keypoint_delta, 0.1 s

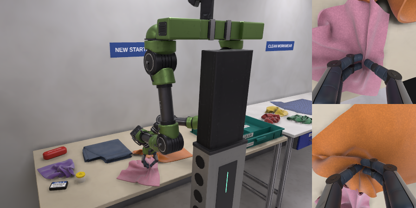R -20 777 1476, 0 100 -2, 99 0 16, 0, tips 0 -12 144, 12 1 140, -12 2 142. L -39 775 1272, -2 100 5, 100 2 -2, 1, tips 0 8 141, 12 -10 144, -12 -9 144. Base. Camera 815, 0 28 96, 100 0 0

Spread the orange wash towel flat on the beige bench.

R500499511499500505499500504t500529482i500488494m500485492 L501501492497501497506501497t500477487i500520490m500519491 B500500500
